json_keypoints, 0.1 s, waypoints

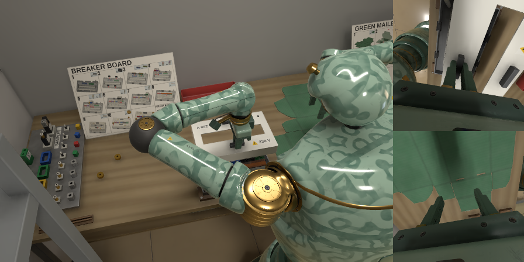R 362 -251 952, 0 0 -100, -95 33 0, 64. L 363 104 972, 1 0 -100, 95 -31 1, 11. Base. Camera -158 508 1761, 60 -30 -74, -49 -87 -5
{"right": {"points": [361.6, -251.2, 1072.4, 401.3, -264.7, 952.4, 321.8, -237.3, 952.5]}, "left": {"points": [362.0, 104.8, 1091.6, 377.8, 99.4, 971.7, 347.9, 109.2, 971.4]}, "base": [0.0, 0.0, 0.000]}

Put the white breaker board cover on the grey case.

{"right": {"points": [361.2, -250.3, 1072.3, 400.9, -264.0, 952.3, 321.3, -236.6, 952.4]}, "left": {"points": [334.6, 116.6, 1079.1, 344.6, 111.3, 959.2, 325.7, 117.7, 959.0]}, "base": [0.0, 0.1, 0.000]}
